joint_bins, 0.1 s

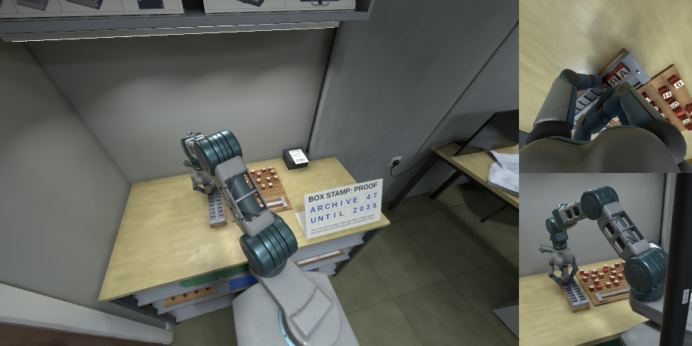R joints -26 2 43 83 5 55 109, 633 237 56, 0 -5 -100, 2 -100 5, 24, tips 0 -22 157, -23 0 97, 0 21 158, 15 0 129. Torso joints 578. Base. Camera 19 143 752, 68 -17 -71, -24 -97 0

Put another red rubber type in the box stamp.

128 128 128 128 128 128 128 33 128 128 128 128 128 128 128 128 128 128 128 128 128 128 128 128
